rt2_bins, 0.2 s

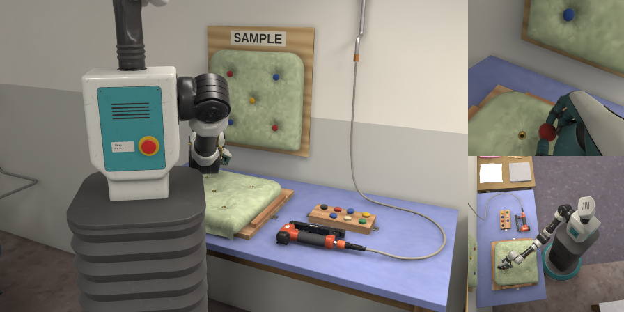R 678 -225 93, 20 28 -94, 81 -59 0, 12, tips 18 27 106, 18 64 107, 6 44 67, -10 41 60, -21 40 54. Base. Camera -1101 -129 749, 94 -10 -32, -11 -99 -1

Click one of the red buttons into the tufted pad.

0 129 129 128 128 128 128 229 128 128 128 128 128 128 128 128 128 128 128 128 128 128 128 128 128 128
